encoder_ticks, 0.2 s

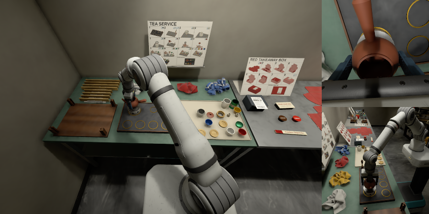R joints -34 55 76 0 49 -51, 601 365 112, 0 0 -100, -100 9 0, 89. Torso joints 581. Base. Camera 0 152 806, 63 1 -78, 2 -100 0
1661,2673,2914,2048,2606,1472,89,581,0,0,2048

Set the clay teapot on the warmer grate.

1660,2685,2905,2046,2610,1475,79,581,0,0,2048
